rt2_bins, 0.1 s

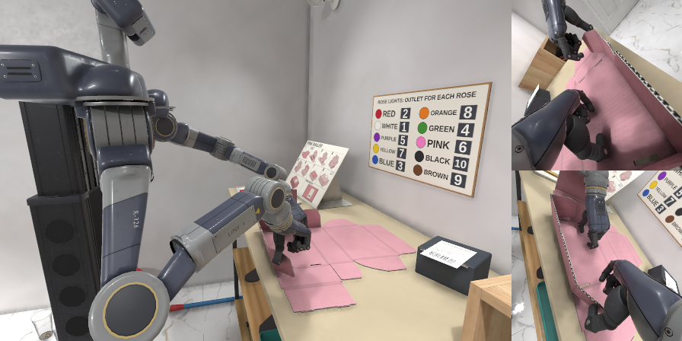R 424 -149 47, 0 0 -100, 77 64 0, 30, tips 16 16 107, 16 78 108, 6 44 74, -10 40 66, -21 39 60. L 502 29 0, 18 0 -98, -4 100 -1, 29, tips 16 -16 107, 16 -77 107, 6 -44 74, -10 -40 66, -22 -39 60. Base. Camera 229 -733 414, 19 96 -21, 98 -20 -2

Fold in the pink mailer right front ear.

0 129 135 130 128 127 141 175 128 128 128 128 128 128 128 128 128 128 128 128 128 128 128 128 128 128 128 128 128 168 128 128 128 128 128 128 128 128 128 128 128 128 128 128 128 128 128 128
